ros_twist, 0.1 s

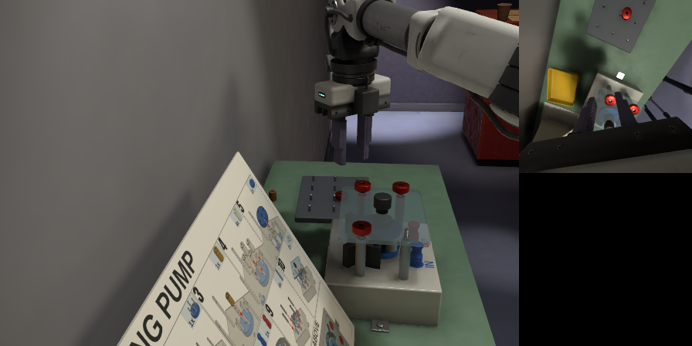R 657 -70 1036, 0 1 -100, -79 -61 0, 33. Base. Camera 645 715 1348, 19 -90 -40, -98 -18 -5

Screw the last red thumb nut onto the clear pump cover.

twist: {linear: {x: 0.026, y: -0.193, z: -0.083}, angular: {x: 0.00, y: 0.05, z: 0.69}}
gripper: {position: 0.033}
cmd_vel: {linear: {x: 0.000, y: 0.000}, angular: {z: 0.00}}
